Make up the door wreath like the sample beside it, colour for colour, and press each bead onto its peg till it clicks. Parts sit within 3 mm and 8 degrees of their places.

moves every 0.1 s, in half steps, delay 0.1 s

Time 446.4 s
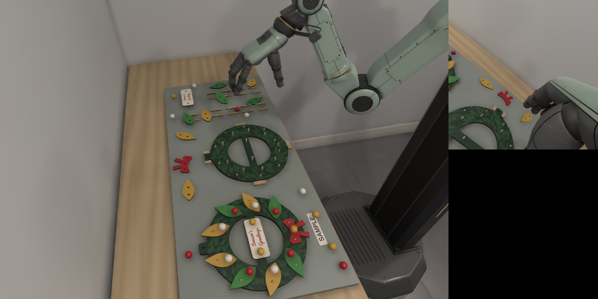C546 R521628437500600500403500477115t519487648i527625649m505626650r484626645e600639439

hold
B500500497
B500500489
B500500478
R500500502 B500500467
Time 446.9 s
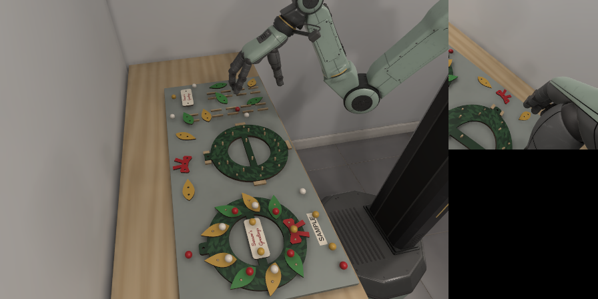C546 R521628440500600500402500480115t519487648i527625649m505626650r484626645e600639439

B500500458
R501500504 B500500451
B500500445
B500500441
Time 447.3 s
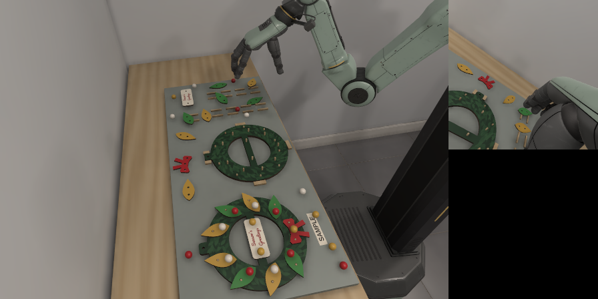C546 R523628460500600500400500493115t519487648i527625649m505626650r484626645e601639448

B500500439
B500500439
B500500441
B500500445
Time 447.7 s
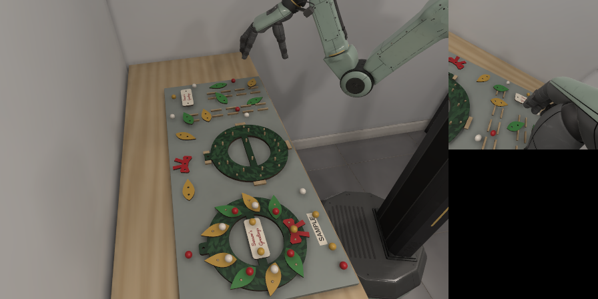C546 R531628487500600500401500512115t519487648i527625649m505626650r484626645e605639460

B500500450
B500500458
B500500467
R498500498 B500500476
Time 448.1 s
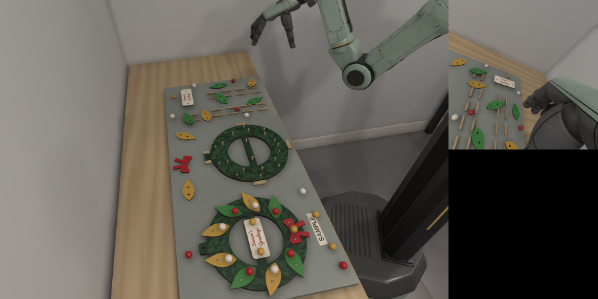C546 R540628507500600500403500526115t519487648i527625649m505626650r484626645e610639470

B500500487
R498500498 B503500496
B513500500
B526500501
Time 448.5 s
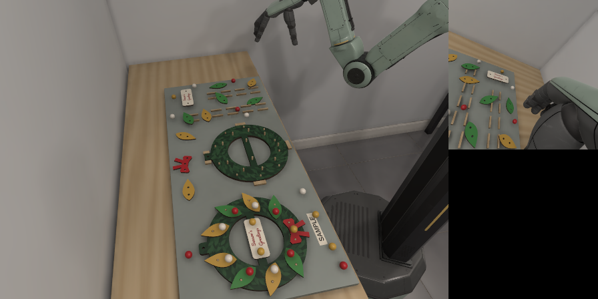C546 R542628511500600500404500529115t519487648i527625649m505626650r484626645e612639473

B538500501
B545500500
R494502501 B547500500
B543500500
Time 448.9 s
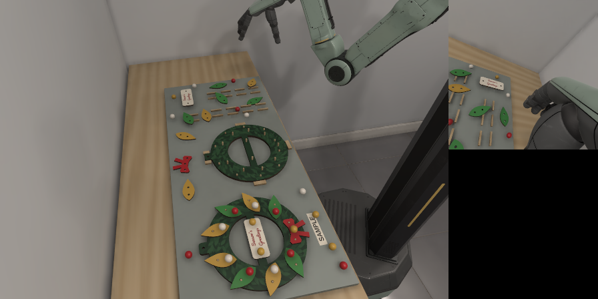C546 R525628517500600500404500529115t519487648i527625649m505626650r484626645e597639477

B533500500
B519500500
hold
hold
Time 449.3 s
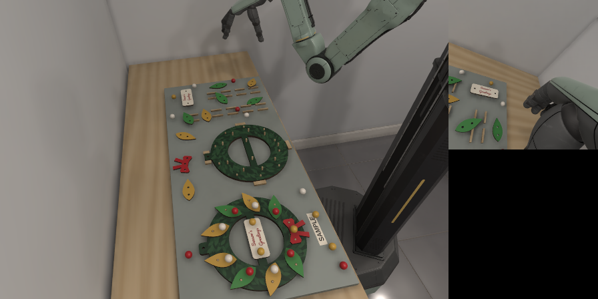C546 R512628520501600500404501529115t519487648i527625649m505626650r484626645e583639482

hold
hold
hold
hold
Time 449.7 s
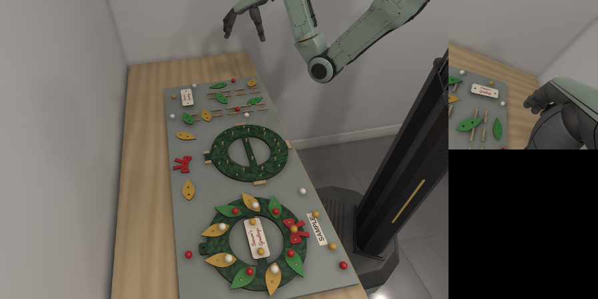C546 R514628520500600500404500529115t519487648i527625649m505626650r484626645e583639482

hold
hold
hold
Ri498500500m500485500r500494501
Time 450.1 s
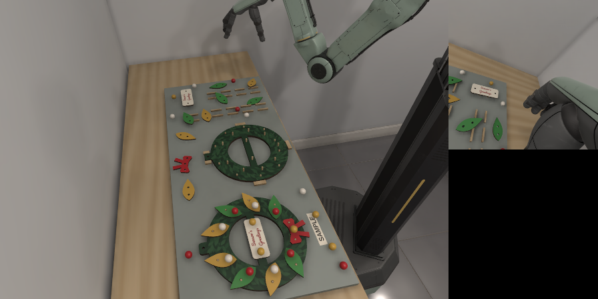C546 R514628520500600500404500529115t519487648i527625649m505626650r484626645e583639482

Ri495500500m500453488r500468498
Ri494500499m502434460r501430472
Ri495500499m503449444r503433442
Rm503477456r507465443
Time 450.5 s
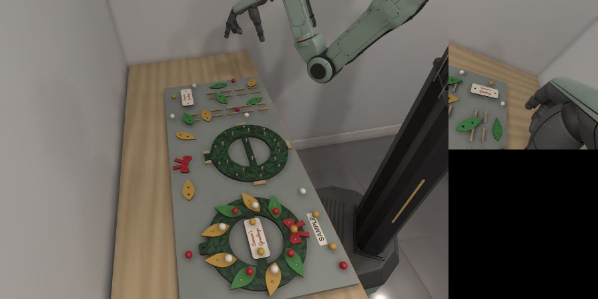C546 R514628520500600500404500529088t519487648i522624649m506564622r480567630e583639482

Rm501495480r503493467
Rm500499494r499500489
Rr500500495
Rr499500497
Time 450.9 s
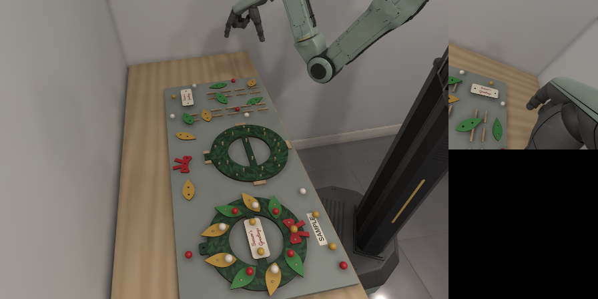C546 R514628520500600500404500529082t520487647i520625648m508552590r487549582e583639482

hold
hold
R482518497500496500500t500502501i499491502
R460540495500492500500t500506501i499487502
R442556492500488502500t500509501i500486501
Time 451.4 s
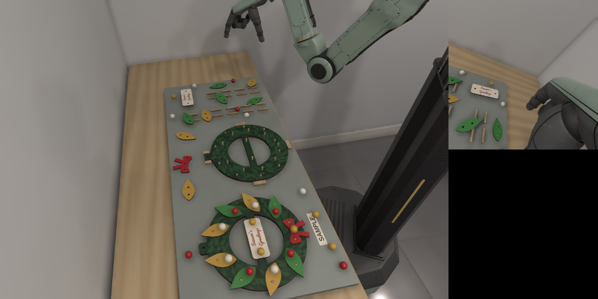C546 R512629520500600500404500528081t520487648i520623649m508552590r486549580e583639481

R433566489500486502500t500511501i500489500
R427574488502484502500t500509500i500490500
R425578490502482502500t500506499i500490495
R425578490501482504500t500505499i501489489
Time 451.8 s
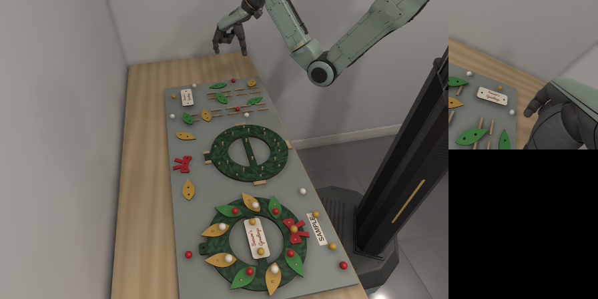C546 R498644518500600500402500518059t520500650i519605650m508552590r486549580e582640477

R423578489499484504500t500507500i502491484
R423578487499484504500t500508499i501497492
R423576489501484504500t500509494i501497492
R425574490501484504500t501510487i501497495
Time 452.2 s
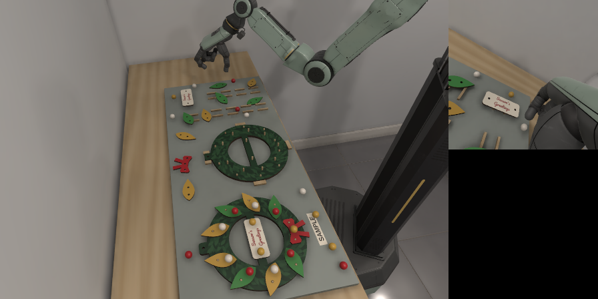C546 R483659516500600499400500507046t520506649i521592636m508552590r486549580e578638476

R425570490501484504500t502511482
R425556490501484504500t500508493i500498500
R427538490501484504500t499508500i501492498m500500497r500500497
R445530491499488504500t500500497i500501500m500500501r501500500
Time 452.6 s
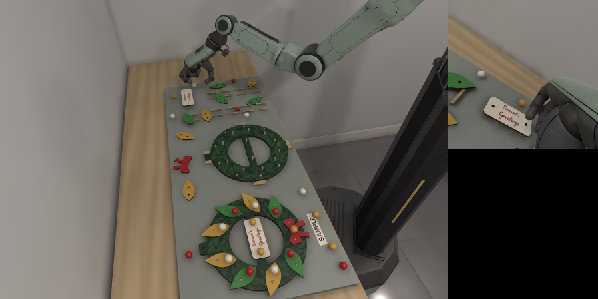C546 R464676513499600499400499492030t522522633i522589630m508552590r486549580e568632479

R466532494499492504500t501500494i500503500m500500501r500500501
R486522500
R496506501
hold
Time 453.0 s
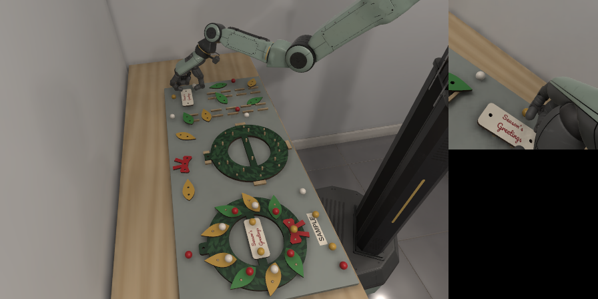C546 R456682512497600498401497485028t522524630i522589630m508552590r486549580e562627481

hold
hold
R493508491502500500500
R487516482
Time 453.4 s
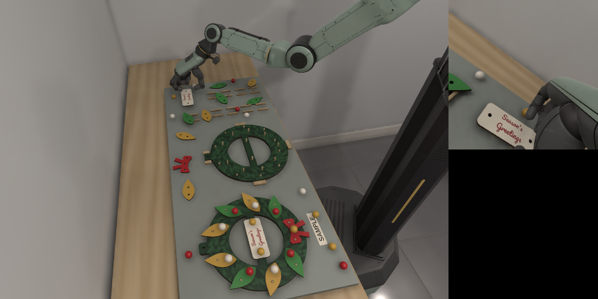C546 R455682512497600498401497486028t522523629i522589630m508552590r486549580e562627481

R489522482
R493524491502502500500
R499524496
R500520498
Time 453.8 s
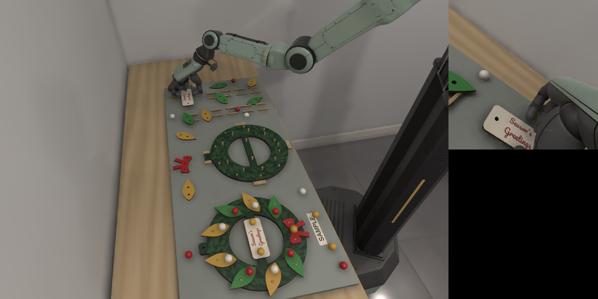C546 R453687509497600500401497486028t522523629i522589630m508552590r486549580e561627479

R500516500
R500512500
R500506500
hold
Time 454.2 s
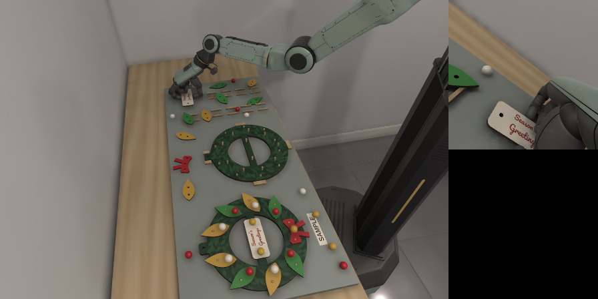C546 R453691508497600500401497486028t522523629i522589630m508552590r486549580e561627479

hold
Ri500498500
Rt500504499i500495500
hold
Rt501502500i500500501
Ri500499499m500500499r500500499
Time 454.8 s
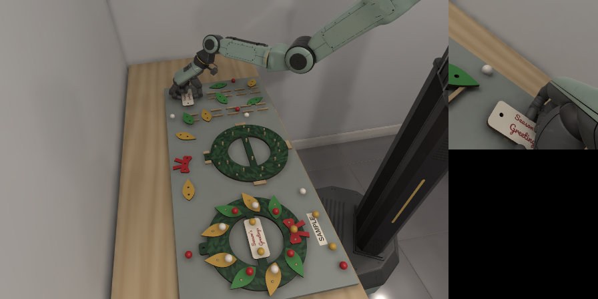C546 R453691508497600500401497486025t522525629i522586630m508552590r486549580e561627479

Rt501504499i501496498m500500496r500500496
Rt500505499i501494498
Rt500505499m500500496r500500496
Rt500505499m500500496r500500497
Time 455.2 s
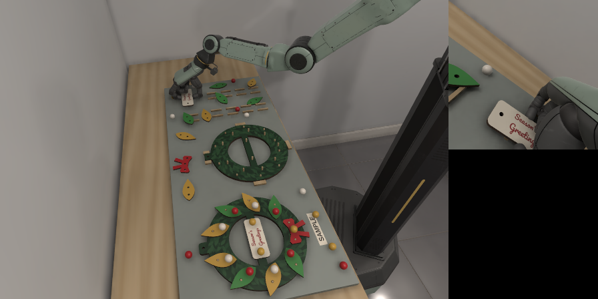C546 R453691508497600500401497486024t522526629i522586630m508552586r486549577e561627479

R500500500m500500496r500500497
Rm500500496r500501497
R500498500
R500492500i501495499m500500496r500501497
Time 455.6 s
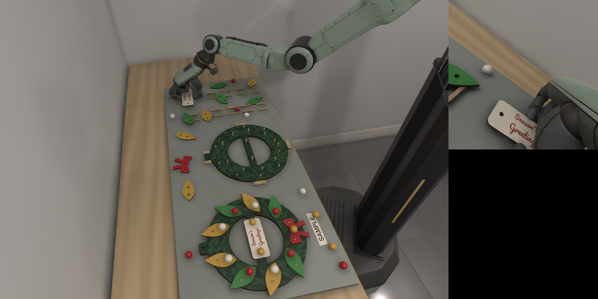C546 R453691508497600500401497486024t522526629i522586630m508553581r486549573e561627479

R500482500
R503466496m500501497r500501497
R508454489
R523456469
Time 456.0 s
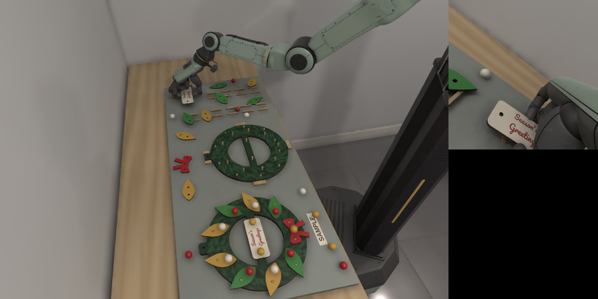C546 R453687508497600500401497486024t522526629i523586630m508553577r486550569e561627478

R539464450m500501499r500501499
R552478434
R559492423
R564500419
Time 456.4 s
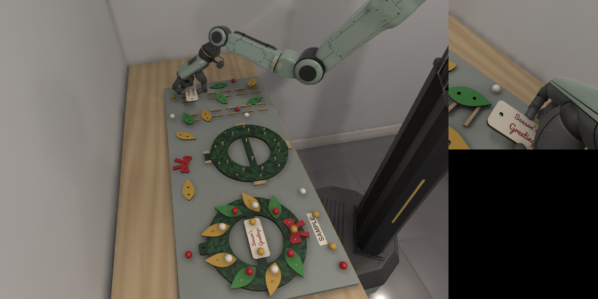C546 R461679498496600500401496487025t522526629i523586630m508554576r486552568e570635472

R564502417
R564502417500498498500
R564502417
R564502417
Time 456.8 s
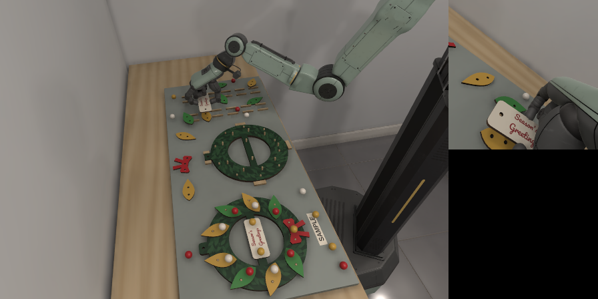C546 R474679483496600501401496486025t522526629i523586630m508554576r486552568e585645461

R564502417
R564502417
R564502417498498498500
R564502417
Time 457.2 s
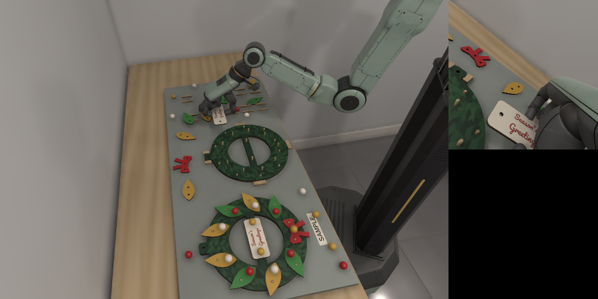C546 R490679462496600501401497486025t522526629i523586630m508554576r486552568e600650453

R564502419
R564502417
R562502419500498498500
R555510428
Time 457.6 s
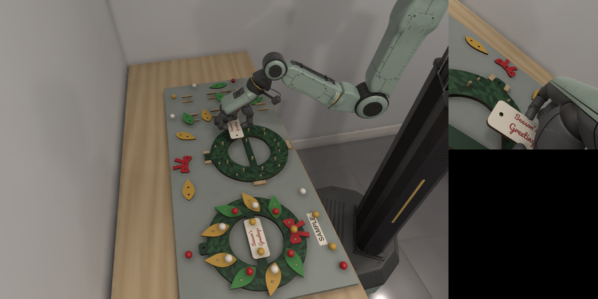C546 R504679444497600501401497485025t522526629i523586630m508554576r486552568e616652448

R546522441
R531532462
R515538480
R505526493
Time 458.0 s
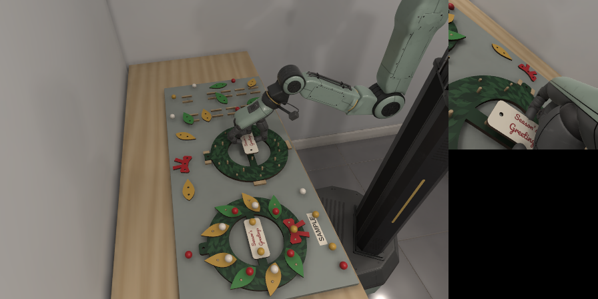C546 R515683431497600502401498485025t522526629i523586630m508554576r486552568e627652449

R502510498
hold
R500500500
hold
hold
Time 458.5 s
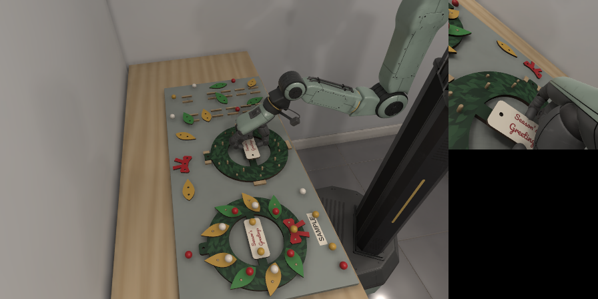C546 R515687430498600501401498485025t522526629i523586630m508554576r486552568e628652449

R498500500
R498500498
R498502498
R500504500
R500506500
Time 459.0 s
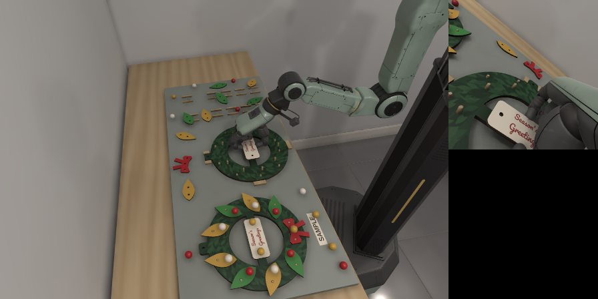C546 R515687430498600501401498485025t522526629i523586630m508554576r486552568e628652449

R500506500
R500506500
R500508500
R500508500
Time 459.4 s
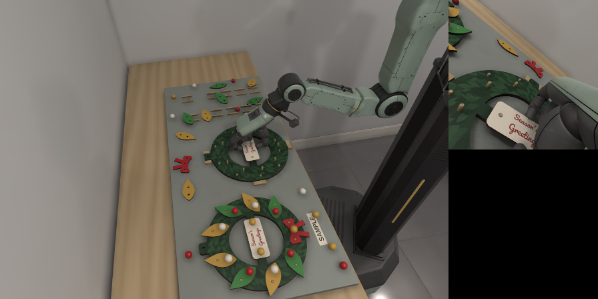C546 R515688430498600501401498485025t522526629i523586630m508554576r486552568e628652449

R502508500
R502508500
R500508500
hold
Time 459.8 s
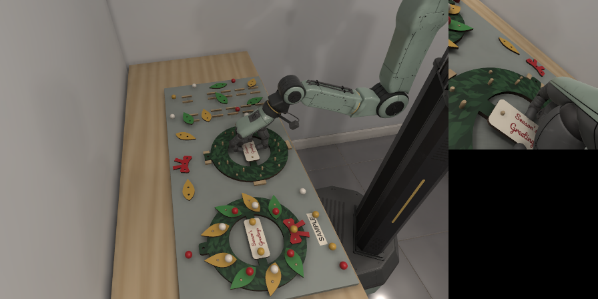C546 R515690430498600501401498485025t522526629i523586630m508554576r486552568e629652449

hold
hold
Rt500502499i500497499
Rt499500500i500499500
Rt500499500i500501500
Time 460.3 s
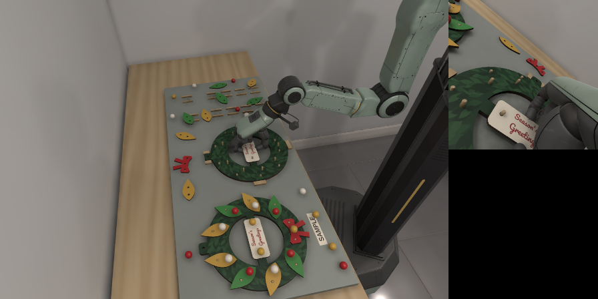C546 R515691430498600501401498485025t522526629i523586630m508554576r486552568e629652449

hold
Rt500499500i500501500
Rt500498500i500501500
Rt500498500i500502500
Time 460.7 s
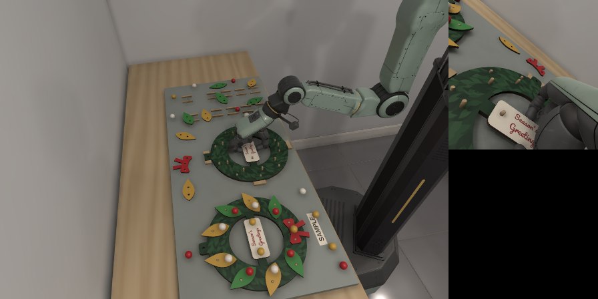C546 R515691430498600501401498485027t522525629i522588631m508554576r486552568e629652449

hold
R498488500m500499504r500498504
R498466502m500499507r500497507
R489452514m500500507r500497508
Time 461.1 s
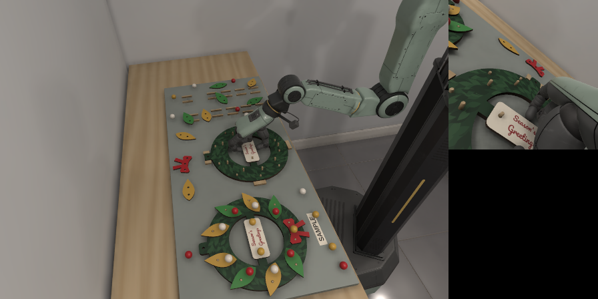C546 R515689430498600501401498485029t522523629i522590631m508554578r486550570e629652449

R473450538500498500500m500500507r500499507
R458462560500494498500m500499506
R447480574500492498500m500499505r500500503
R440494581500492500500
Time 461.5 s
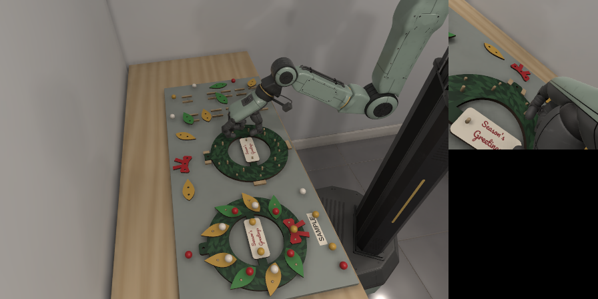C546 R508679440498600501402498482029t522523629i522590631m508553587r486548578e620652448

R440498581500492500500
R442500582500492500500m500500501
R442500582500492500500
R442500582500492500500
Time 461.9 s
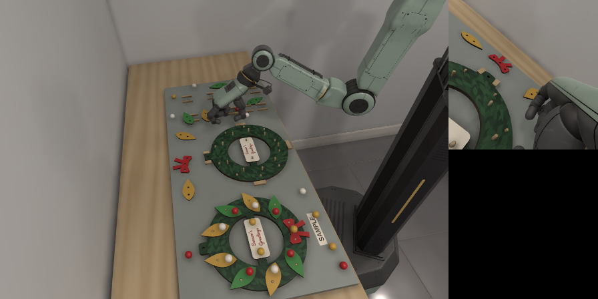C546 R495679458498600500403498475029t522523629i522590631m508552589r486548579e605651451

R442498582500492500500
R445498574500494500500
R453500565500494502500
R463502553502494502500
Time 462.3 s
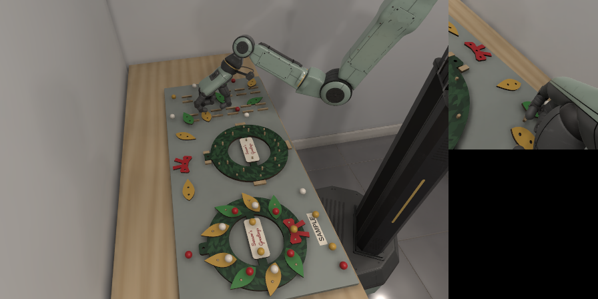C546 R482679475499600499405498469029t522523629i522590631m508552590r486548579e589647460

R471506540
R482506523
R494504509500500500500
R500500502
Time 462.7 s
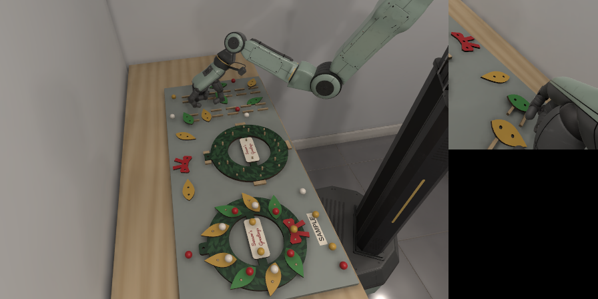C546 R477680482498600499406498467029t522523629i522590631m508552590r486548579e582643465

hold
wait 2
Ri499500500
Rt515509503i499508503m500500506r500500502
Rt544531501i501533509m498513537r500499518
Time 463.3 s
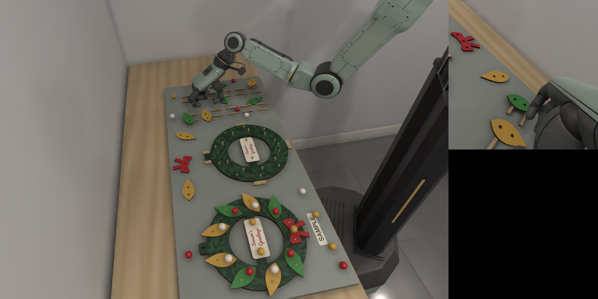C546 R477680483498600499406498467029t523523629i522590631m508552590r486548580e582643465

Rt557555487i506563498m497564560r496530556
Rt543570469i509562487m498616532r492591555
Rt506570459i509538484m500613490r492616518
Rt491546468i507516488r495591478
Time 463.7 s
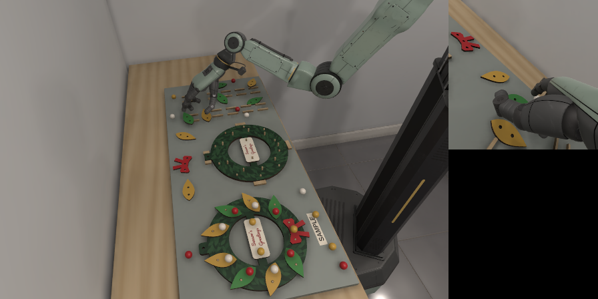C546 R477680483498600499406498467040t584576619i527652632m504618652r482582639e582643465

Rt489522483i504508492m501513490r500530484
Rt491505499i498493507m500490508r500505495
Rt493485512i490456529m499448524r501476514
Rt485467517i489416533m500397502r504418514
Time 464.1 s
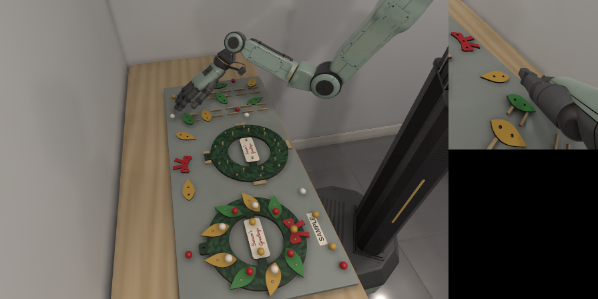C546 R477680483498600499406498467030t575622588i533667621m506675631r478665625e582643465

Rt474452511i494411517m502393458r508390473
Rt463450496i500436500m503435445r507417444
Rt473465493m502481465r504469447
Rt484480496m501497490
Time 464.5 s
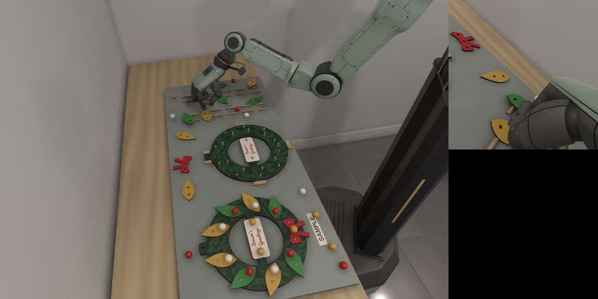C546 R477680483498600499406498467000t539566602i522564651m507554599r486549594e582643465

Rt492494497m500499493r500500492
R500500498502500500500t498497498i500497499m500500494
R502504488512500504500t498499498i500497499
R504506478523500508500
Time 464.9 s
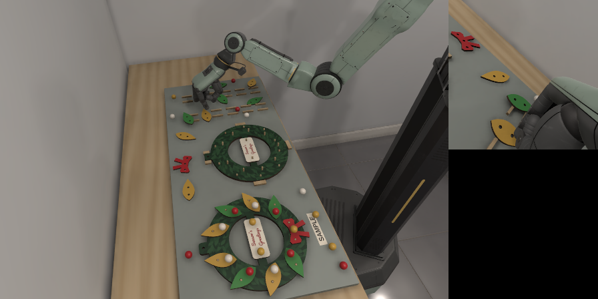C546 R477680482498600500406498467000t528554598i523559649m508552591r486548581e582643465

R504506474527500509500
R504506476529500507500
R502508476529500507500
R502508478527500509500
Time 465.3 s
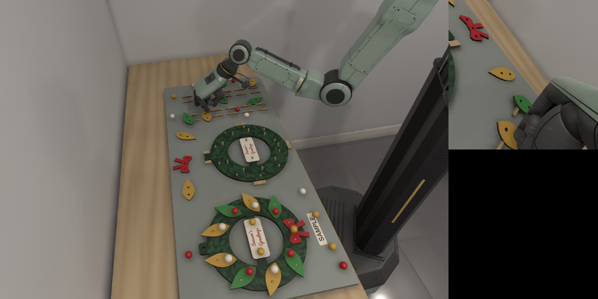C546 R477681478492597522406500467000t527554597i523557649m508553590r486548580e588646458

R503512482521500508500
R502516486513500504500
R501516492508500503500
R500514498
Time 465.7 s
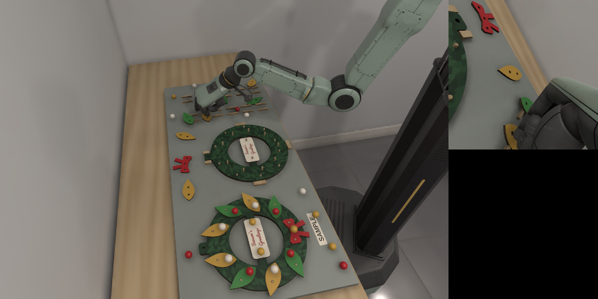C546 R477684475488593535405500467000t527554597i523557649m508553590r486548580e593648454

R500510502
R500504500
R502502490i500501501
R501502480
